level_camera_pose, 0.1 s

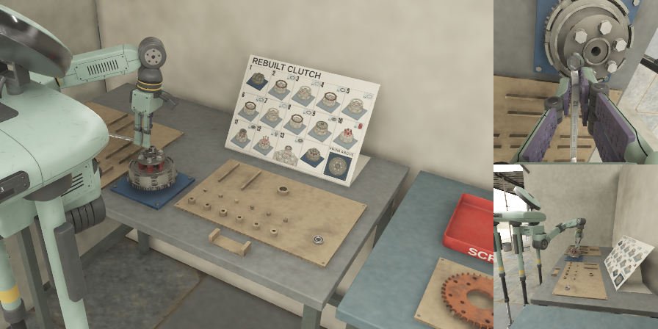R -263 734 1291, -14 99 -9, -31 -13 -94, 10. Base. Camera 856, 1 53 85, 100 -3 0
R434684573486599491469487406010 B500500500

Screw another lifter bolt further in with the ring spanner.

R437684575484599500425488435000
